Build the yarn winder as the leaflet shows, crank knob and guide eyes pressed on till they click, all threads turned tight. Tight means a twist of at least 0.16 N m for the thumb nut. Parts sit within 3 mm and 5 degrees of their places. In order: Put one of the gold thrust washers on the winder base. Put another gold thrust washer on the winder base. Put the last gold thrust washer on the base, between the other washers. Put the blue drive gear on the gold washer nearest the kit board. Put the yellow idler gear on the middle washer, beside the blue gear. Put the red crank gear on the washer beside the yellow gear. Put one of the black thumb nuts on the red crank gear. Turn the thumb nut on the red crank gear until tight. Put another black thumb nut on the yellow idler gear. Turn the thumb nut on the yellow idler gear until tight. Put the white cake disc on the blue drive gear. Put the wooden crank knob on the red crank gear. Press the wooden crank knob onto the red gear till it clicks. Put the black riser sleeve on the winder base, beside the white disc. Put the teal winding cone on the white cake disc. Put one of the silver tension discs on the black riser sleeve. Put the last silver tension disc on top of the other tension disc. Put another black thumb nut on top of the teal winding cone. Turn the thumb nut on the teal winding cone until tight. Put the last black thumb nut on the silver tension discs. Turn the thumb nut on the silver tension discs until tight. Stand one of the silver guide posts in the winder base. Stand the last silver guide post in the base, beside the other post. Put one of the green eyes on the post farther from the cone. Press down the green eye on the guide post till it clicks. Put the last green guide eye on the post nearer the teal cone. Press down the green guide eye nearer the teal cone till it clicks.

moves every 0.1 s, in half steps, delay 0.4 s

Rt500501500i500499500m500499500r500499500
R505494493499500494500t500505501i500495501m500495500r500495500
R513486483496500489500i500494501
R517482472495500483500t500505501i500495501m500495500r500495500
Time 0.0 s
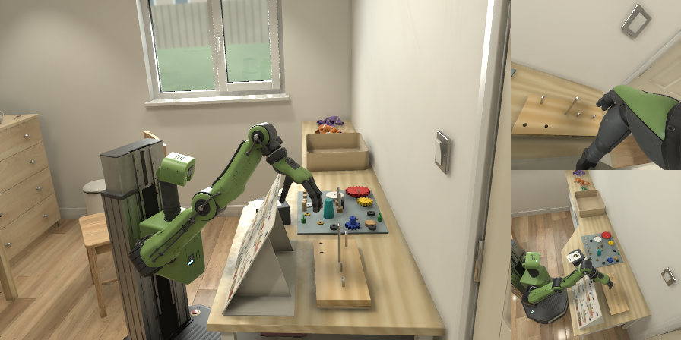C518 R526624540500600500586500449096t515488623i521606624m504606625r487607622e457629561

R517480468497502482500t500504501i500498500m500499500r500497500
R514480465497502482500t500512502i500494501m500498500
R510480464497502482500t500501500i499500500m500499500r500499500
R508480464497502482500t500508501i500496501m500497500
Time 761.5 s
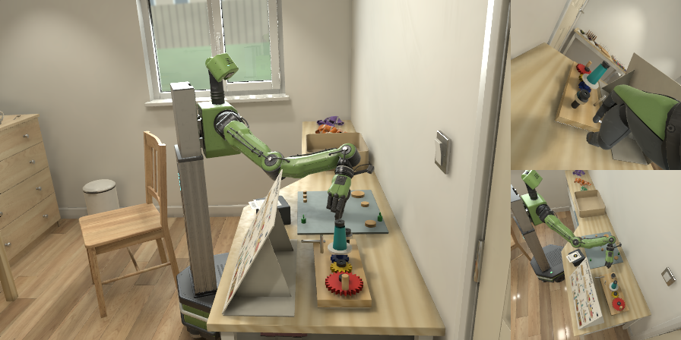C518 R558658583479597491464484408011t515528624i515565626m506544574r490540566e511628642

R443522468520486526500
R454528476516490519500
R468530485509492513500
R483520493504496507500
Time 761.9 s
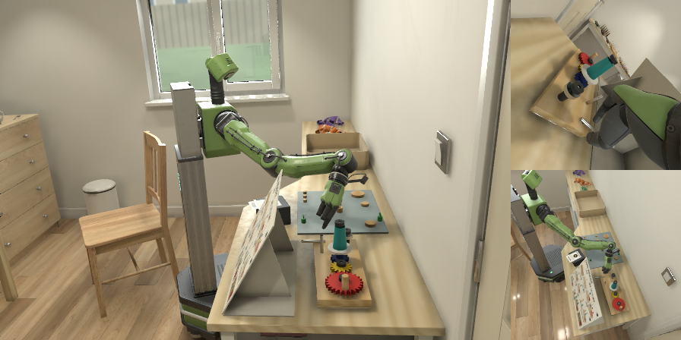C518 R547660577462592502474491404011t515528624i515565626m506544574r490540566e510625641

hold
hold
hold
hold
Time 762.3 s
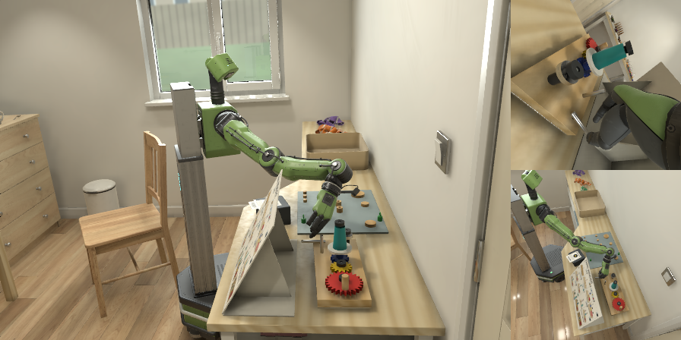C518 R537665572449585509482500402011t515528624i515565626m506544574r490540566e509624640

R501500502
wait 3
R498506501500502500500
R496512502
R496516502500502500500
R498516501
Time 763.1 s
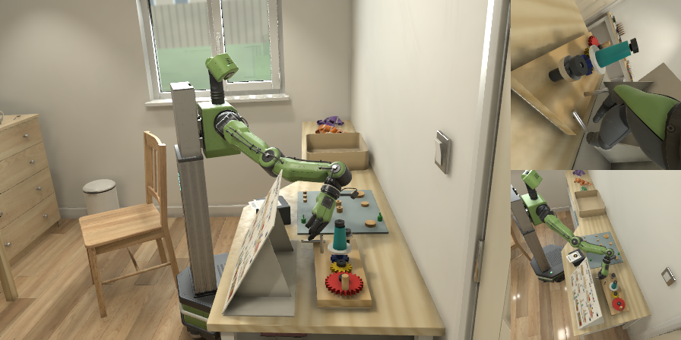C518 R536666572448585509483500401011t515528624i515565626m506544574r490540566e509625640

R500514500
R500512500
R500508500
R500506500
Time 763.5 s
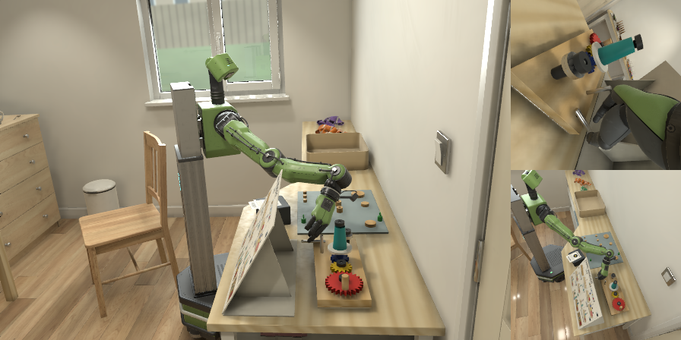C518 R536669572448585510482500402011t515528624i515565626m506544574r490540566e509625641

hold
hold
hold
Rt500505500i500494500
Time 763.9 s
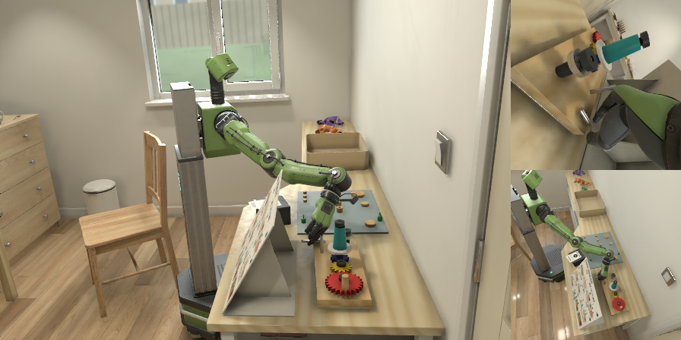C518 R536671572448585510482500402011t515528624i515565626m506544574r490540566e510626641

hold
Rt500505500i501494500
Rt500504500i501494500
Rt500504500i501494500
Rt500504500i501494500
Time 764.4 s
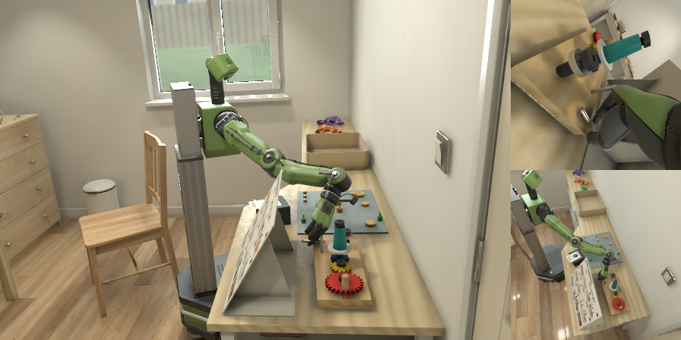C518 R536672572448585510482500402008t515531624i515562626m506544574r490540566e510626641

Rt500503499i500495498
Rt501509497i501490496m500500498r500500498
Rt502515494i503485493m500500497r500500497
Rt502517494i503485494m500500497r500500497
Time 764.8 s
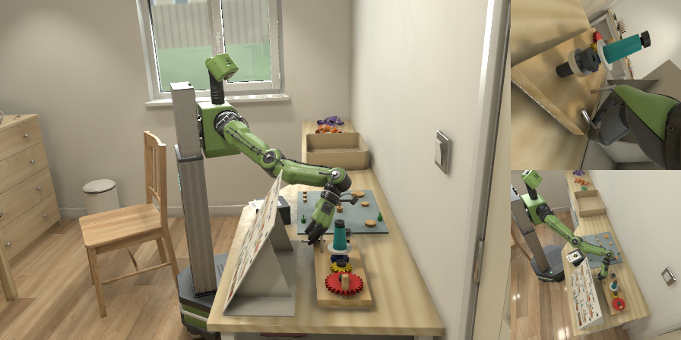C518 R536672572448585510482500402001t515534625i516557626m506544574r490540566e510626641

Ri503484494m500500497r500500497
Rm500500497r500500497
Rm500500497r500500497
Rm500500497r500500497
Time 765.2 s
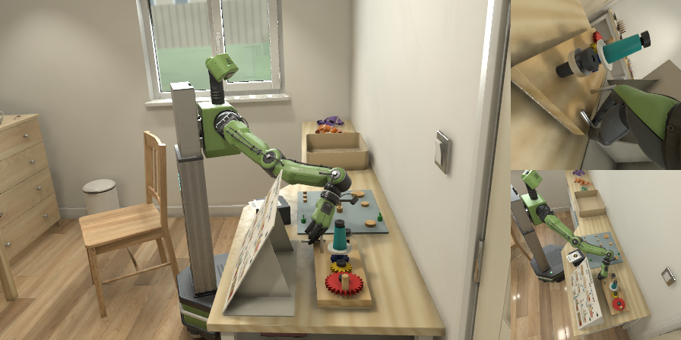C518 R536672572448585510482500402000t515536624i517555626m506544571r490540564e510626641

hold
Rt503516495m500500497r500501497
hold
Rt504514495i501486494m500500497
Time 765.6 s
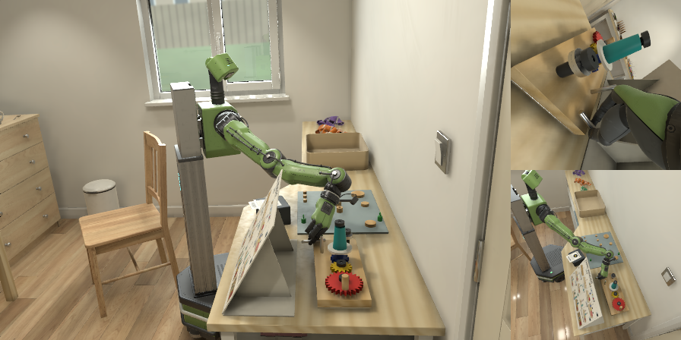C518 R536672572448585510482500402000t514536624i518555626m506544568r490540560e510626641

Rt504512496i501487495m500501498r500501499
Rt504511496i501488495
Rt503511497i500489496m500501499r499501499
Rr499501499
Rt503510497i501490496
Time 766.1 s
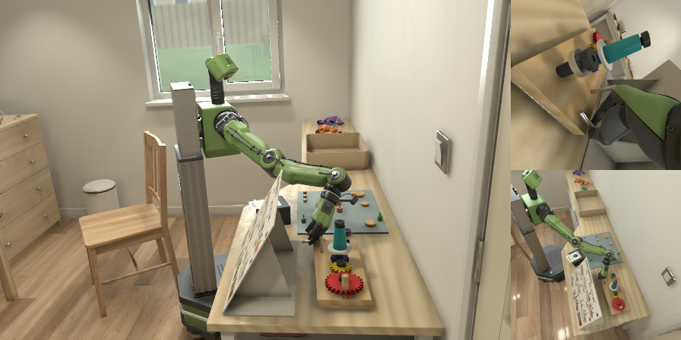C518 R536672572448585510482500402000t515536624i518555626m506544564r490541557e510626641

Rt502510497
hold
Rt501510497i501490497
R501498502
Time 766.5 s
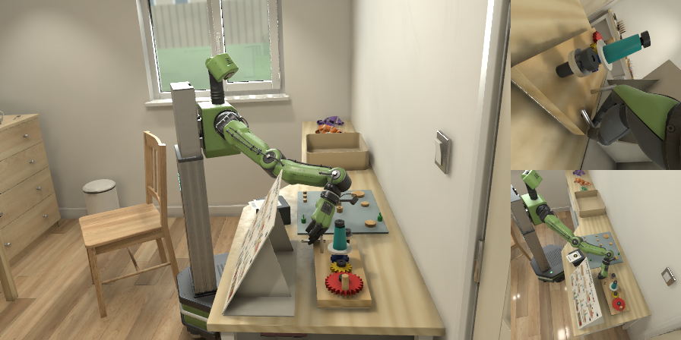C518 R536672572448585510482500402000t516535624i516555626m506545563r489543556e510626641

R501494502
R500488500
R498484501
R498480501
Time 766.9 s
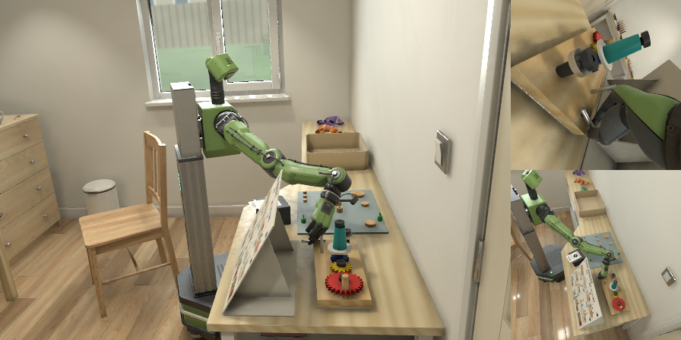C518 R536672572448585510482500402000t516535624i516555626m506545563r489543556e510626641

R498478501
R500474500
R501470502
R499472503
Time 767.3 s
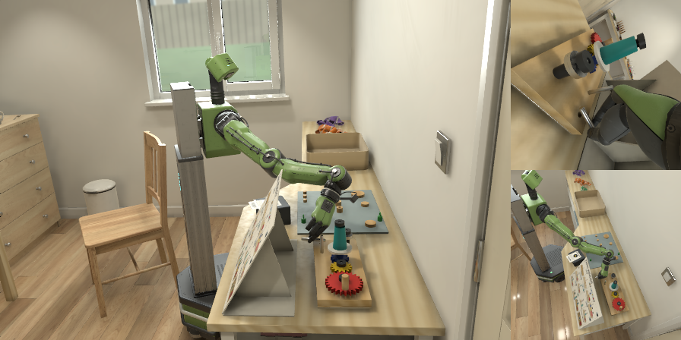C518 R536669572448585510482500402000t516535624i516555626m506545563r489543556e510626641

R498484501
hold
hold
R513494504491508491500
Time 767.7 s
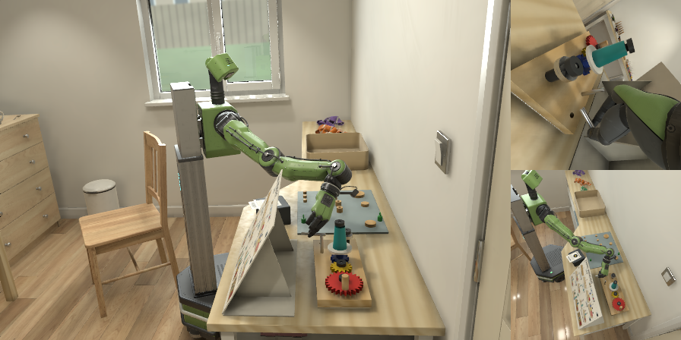C518 R536664572448585510482500402000t516535624i516555626m506545563r489543556e509624640

R527486509481516480500
R535482511477520476500
R535482511477520473500t500510497
R534482510477520473500
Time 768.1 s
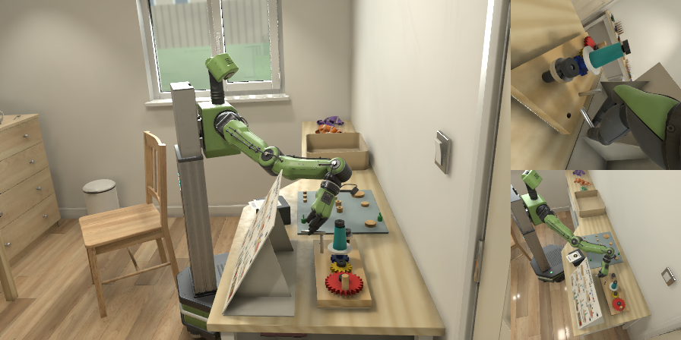C518 R537662572450586509480498402000t516535624i516555626m506545563r489543556e509624640

R532482510477520473500
R531482513477520473500
R531482513477520473500
R531484513477520473500
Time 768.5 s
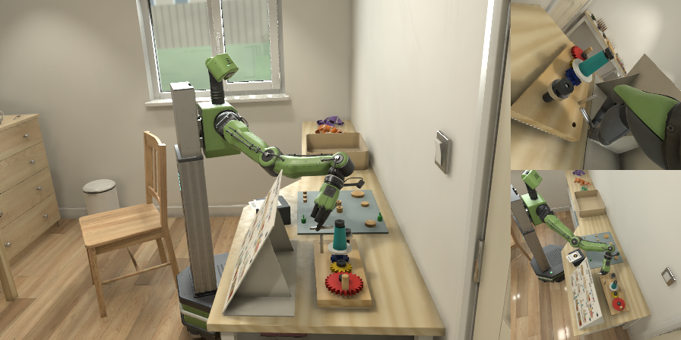C518 R544660573464593502467489406000t516535624i516555626m506545563r489543556e509624640

R530484514479520472500
R528484515480518474500
R528482515479518472500
R527484513479518472500
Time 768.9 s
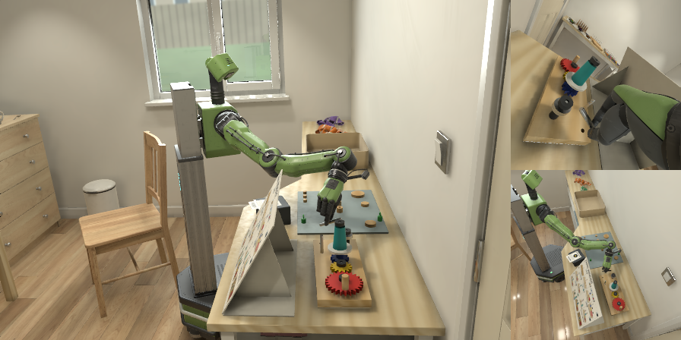C518 R551656575482598490451482415000t515535624i516555626m506545563r489543556e509625640

R525484514479518472500
R523486515479518472500
R522484516480518470500
R522486516480518470500
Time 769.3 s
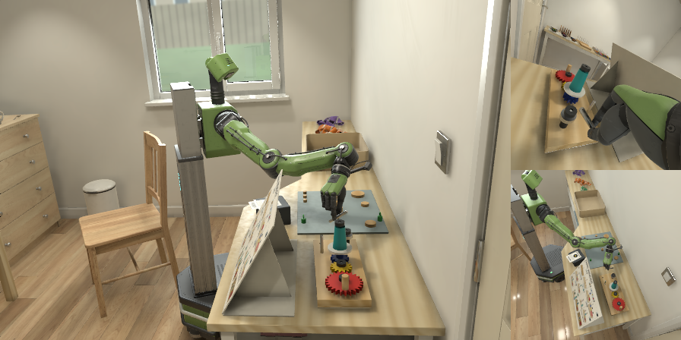C518 R558653578498597477437481425000t515535624i516555626m506545563r489543556e509626641

R519486515482516473500
R513492512489510483500
R505496504496504493500
hold
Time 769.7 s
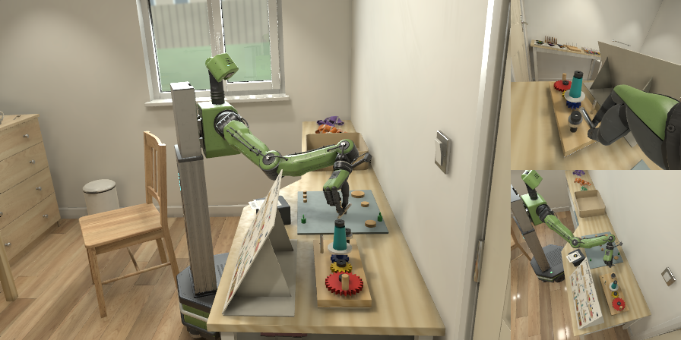C518 R563650580514591462424485437000t515535624i516555626m506545563r489543556e509628641

hold
hold
B500500499
B500500489
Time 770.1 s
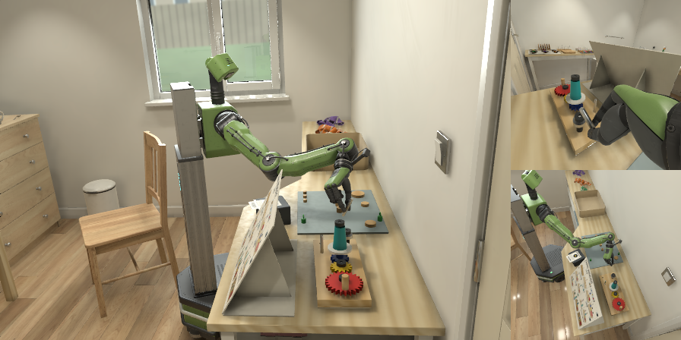C518 R565648581521587455419489442000t515535624i516555626m506545563r489543556e509629641

B500500472
R497498499 B500500458
R495498496 B500500456
B500500468
R502500503
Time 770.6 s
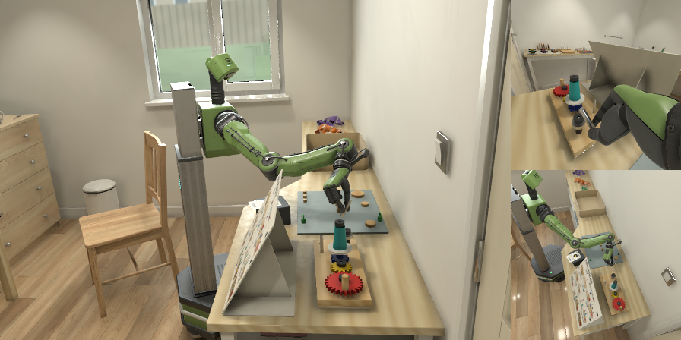C518 R563648579520587454418489444000t515535624i516555626m506545563r489543556e508629641

R504500507
hold
hold
hold
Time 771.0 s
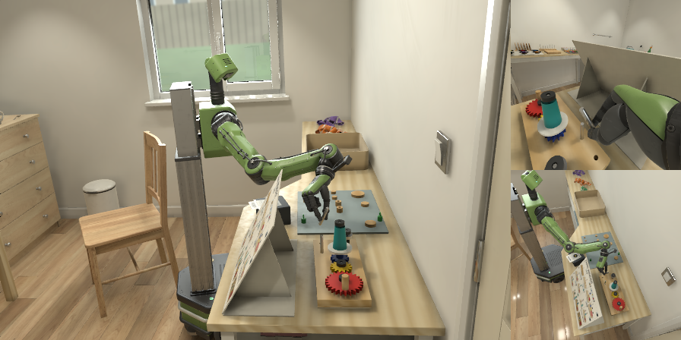C518 R543648566515587453413489453000t515535624i516555626m506545563r489543556e496629634

hold
R501520502497502499500
R501542502496504498500
R500560500496506498500
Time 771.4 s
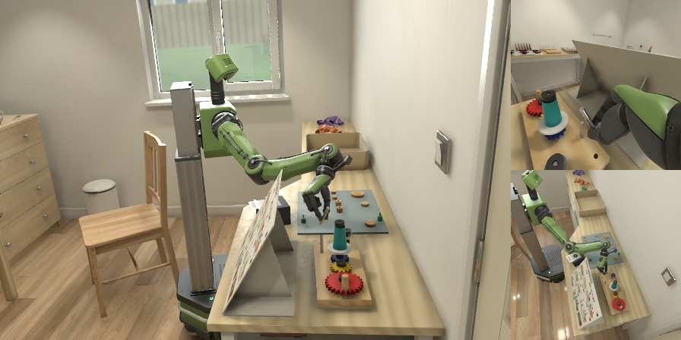C518 R544648567515587453413489452000t515535624i516555626m506545563r489543556e495629634

R499558498496506498500
R498552501
R499540503
R501522502
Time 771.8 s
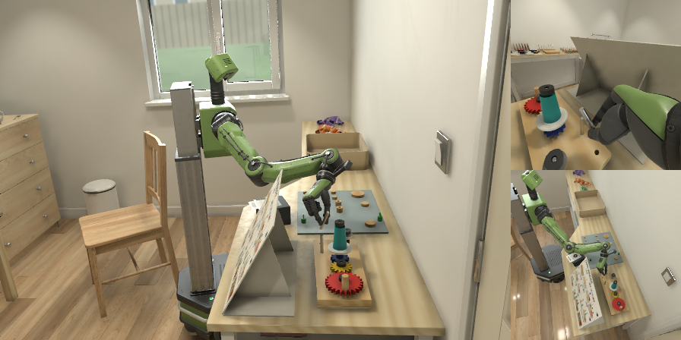C518 R545654567515586451412489454000t515535624i516555626m506545563r489543556e495631634

R500508500499500498500
hold
hold
hold
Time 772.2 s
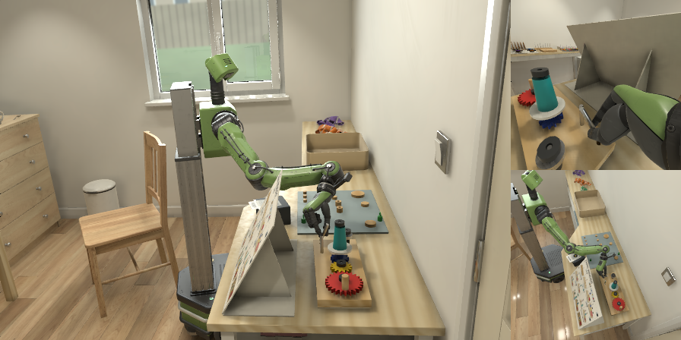C518 R544664567514585450411489456000t515535624i516555626m506545563r489543556e495635636

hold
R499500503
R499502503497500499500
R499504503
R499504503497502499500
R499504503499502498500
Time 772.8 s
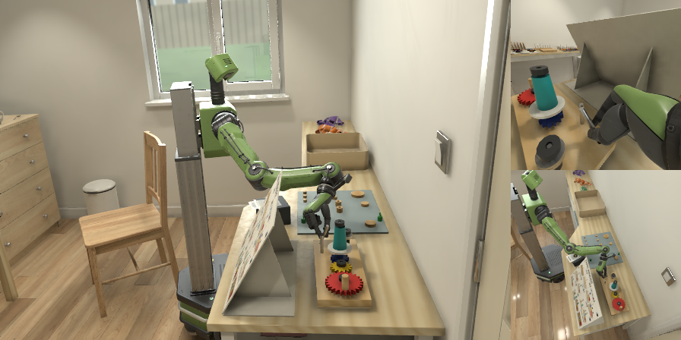C518 R544664567514585449411489456000t515535624i516555626m506545563r489543556e495636636

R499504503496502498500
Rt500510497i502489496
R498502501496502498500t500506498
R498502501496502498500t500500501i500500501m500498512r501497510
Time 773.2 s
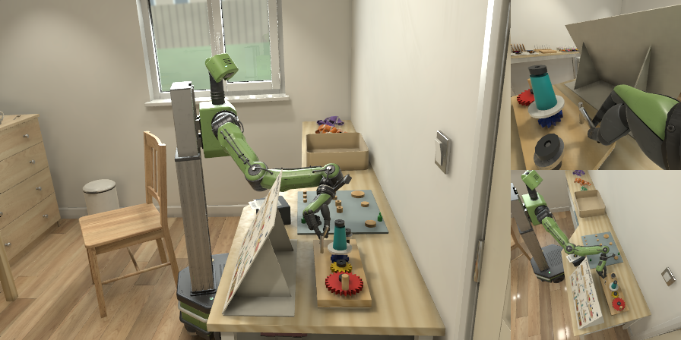C518 R544665567515584448410489457000t515535624i516555626m506545563r489543556e494637636

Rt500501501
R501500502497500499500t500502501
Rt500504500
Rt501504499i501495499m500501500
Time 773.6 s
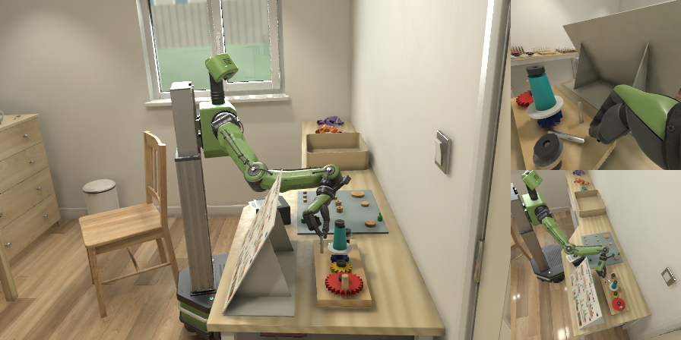C518 R544666568515582445410489459000t515539623i517550625m506545563r489543556e494637636

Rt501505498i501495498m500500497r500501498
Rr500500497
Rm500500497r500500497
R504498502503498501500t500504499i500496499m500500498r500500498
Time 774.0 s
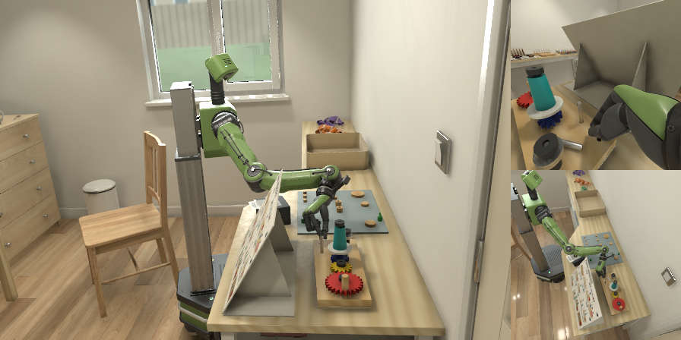C518 R544666568516581444410489459000t515539625i517551626m506543574r490540566e493638636

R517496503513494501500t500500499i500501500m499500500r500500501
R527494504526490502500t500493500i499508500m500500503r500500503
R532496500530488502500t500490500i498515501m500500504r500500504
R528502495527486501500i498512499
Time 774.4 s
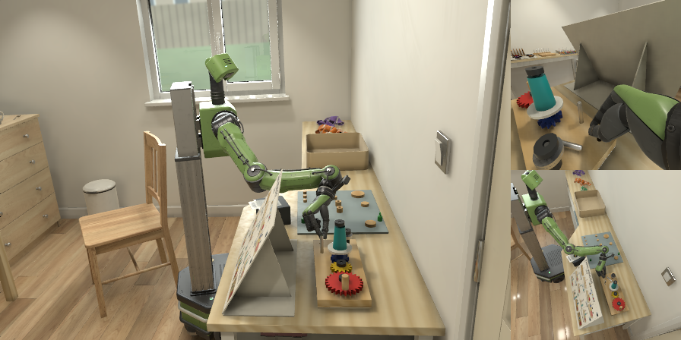C518 R544666568516582444410489459000t515540624i517551625m507543571r490540563e493638636

R522512490520484501500
R517514486513486501500
R509510492506492498500i500501500
hold
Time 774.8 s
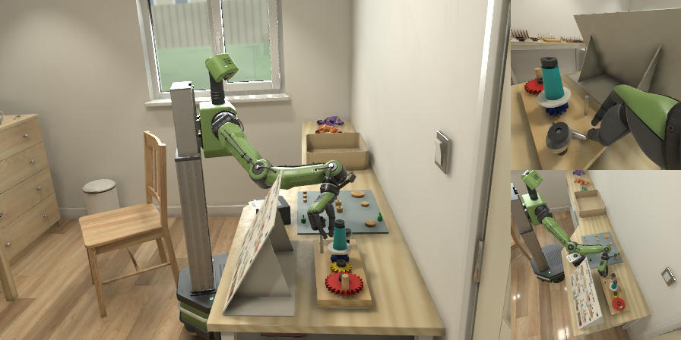C518 R549666569518590460413496451005t515533624i516561626m506543574r490540566e499635638

R500500500500500500500
hold
hold
hold
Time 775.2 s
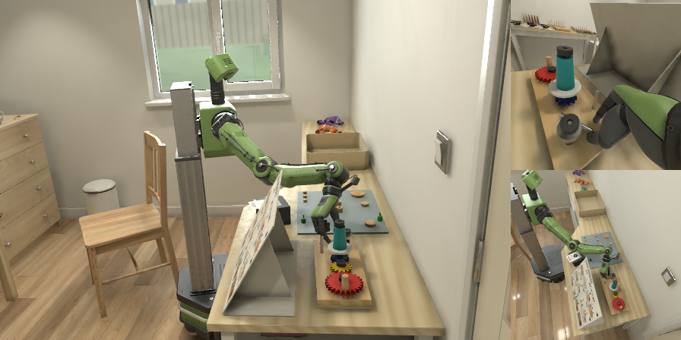C518 R552668567521593469417500444009t515530624i515564625m506543575r490540566e503633639

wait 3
R503504493500496500500
R505510489500492500500
R507512488500490500500
R506510491500492500500
R504508495
R502506499
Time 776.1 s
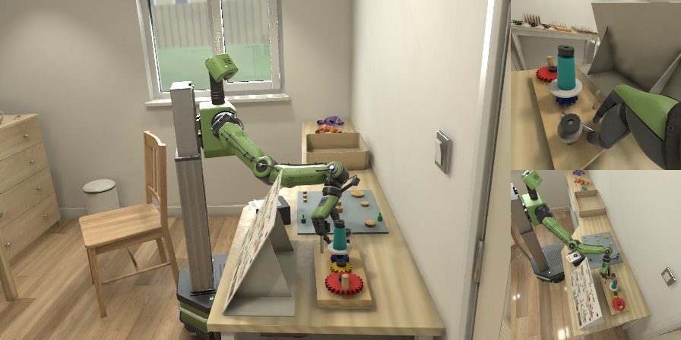C518 R553669566522593469418500443009t515530624i515564625m506543575r490540566e503633639

R500504500
hold
Rt500499500
Rt500504500i500497500
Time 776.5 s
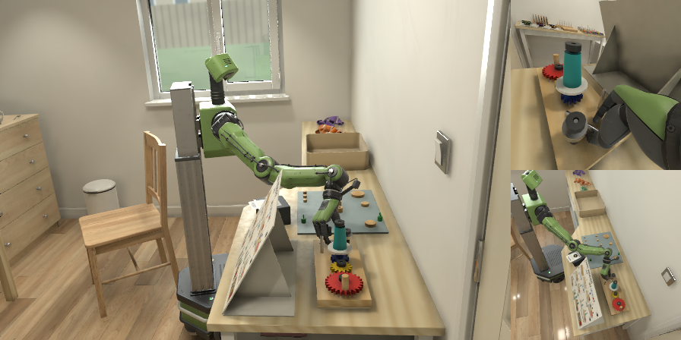C518 R554671565523593470421500439009t515530624i515564625m506543575r490540566e504632639

hold
Ri500496500
Rt500505500i500496500
Rt500506500i500496501
Ri500496500
Rt500508499i501494500
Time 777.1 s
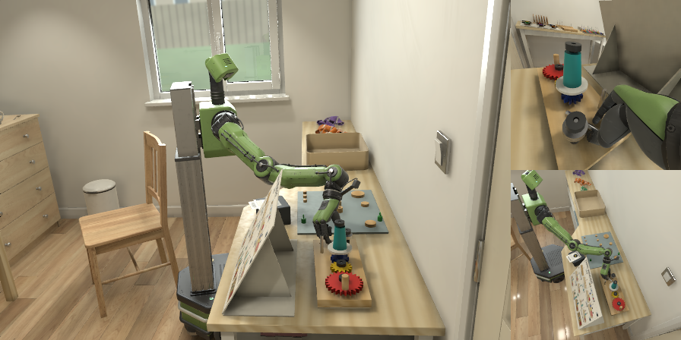C518 R554670565523593471421500439007t515531625i515562625m506543574r490540566e504632639

Rt500509499i501493500
Rt500509499
Rt500506498i500497499
Rt500509497i501493497m500500499r500500499
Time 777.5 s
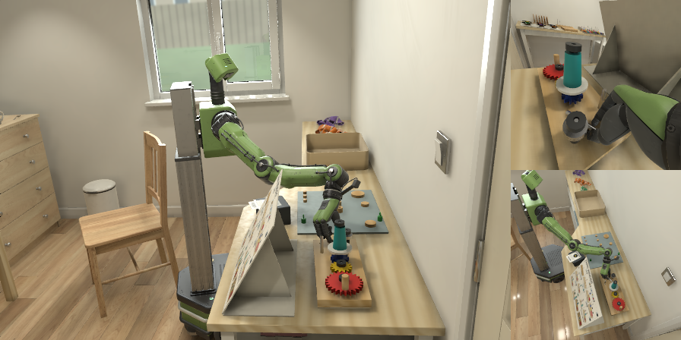C518 R554670565523593471421501439003t515532625i516557626m506543574r490540566e504632639

Rt500512496i501492497m500500497r500500497
Ri501494498
Rm500500497r500500497
Ri501496498m500500497r500500497
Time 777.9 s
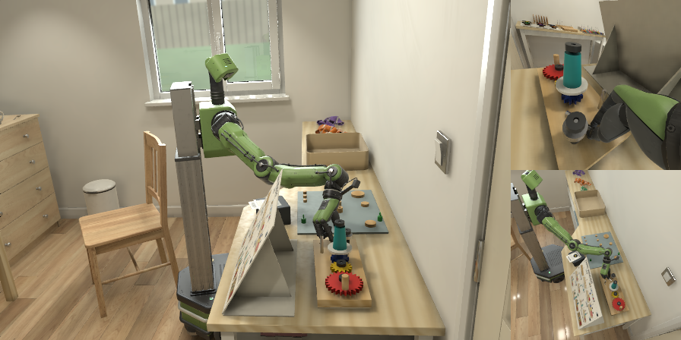C518 R554670565523593470421501439000t515534626i516553626m506543574r490540566e504632639

hold
Rm500500497r500501498
hold
hold
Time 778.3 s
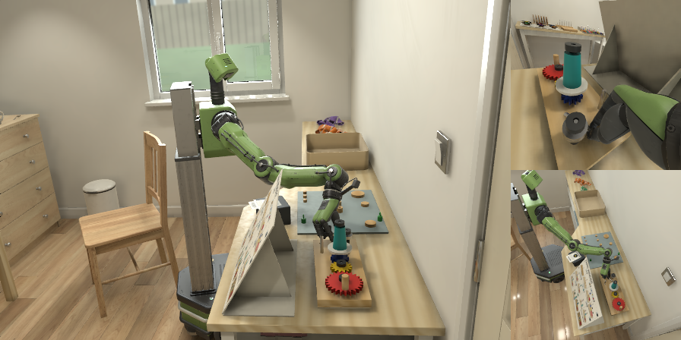C518 R554670565523593470421501439000t515534626i517551625m506543571r490540563e504632639

R498506501t501512496m500501499r500501499
R498506504498502501500
R496506505498504501500
R497506507501504502500
R497506507501504502500
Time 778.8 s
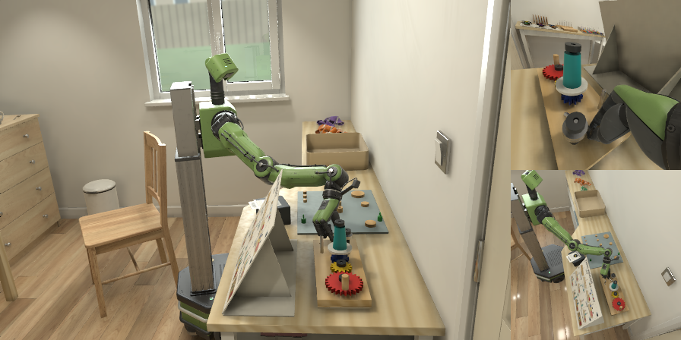C518 R554670565523593470421501439000t515534626i517551625m506544567r490541560e504632639

R497506507
hold
hold
hold
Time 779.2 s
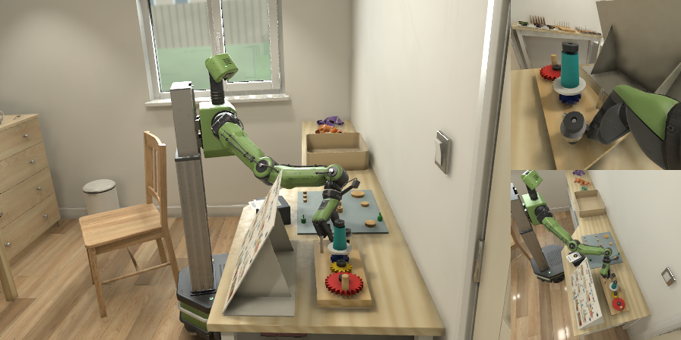C518 R553670565522593470419500441000t516534625i517551625m506544567r490542559e503633639

R497506507501504502500
R495504511501508502500
R493504512500508500500
R493506512500508500500
R493506512501508502500
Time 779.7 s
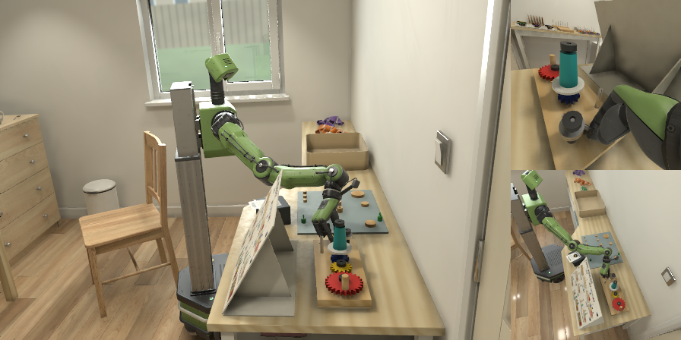C518 R553670566522593469419500442000t516534625i517551625m506544567r490542559e503633639

R495506513501508502500
R495506513501508502500
R495506513500508500500
R493504512500510500500
